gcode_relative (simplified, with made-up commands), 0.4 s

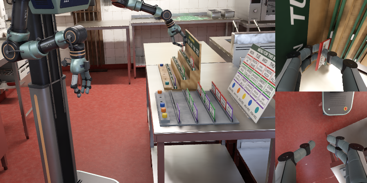R 277 -240 169, 0 0 -100, -2 100 0, 26, tips 0 -22 146, 12 21 147, -12 21 147. L 411 776 169, 41 26 -87, -73 -47 -49, 3, tips 0 10 145, 12 -9 147, -12 -12 148. Base. Camera 976 -1212 594, -39 85 -35, 91 40 -4

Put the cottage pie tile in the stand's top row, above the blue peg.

T1 G91 G1 X0.0 Y0.0 Z0.0 A0.0 B0.0 C0.0 S25.8
T2 G91 G1 X-1.1 Y0.1 Z-0.4 A1.9 B-4.4 C-0.9 S15.1
T2 M100 (thumb) 0.0 5.3 0.0
T2 M100 (index) 0.0 -5.5 -0.4
T2 M100 (middle) 0.0 -3.9 -0.5
